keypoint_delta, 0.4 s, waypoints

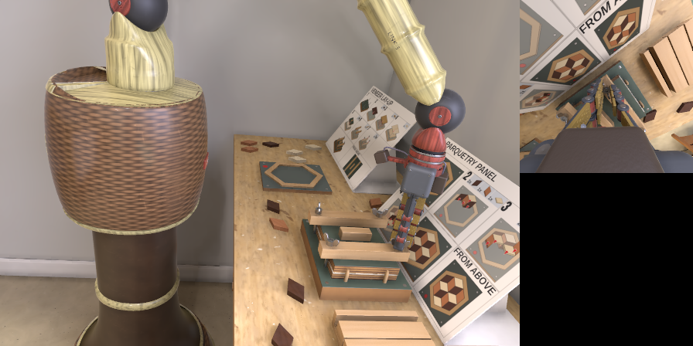R 343 439 655, 1 100 -2, -50 -1 -86, 14. Base. Camera 556, 4 43 90, 100 -10 0

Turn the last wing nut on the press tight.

R500499499512500518492500487
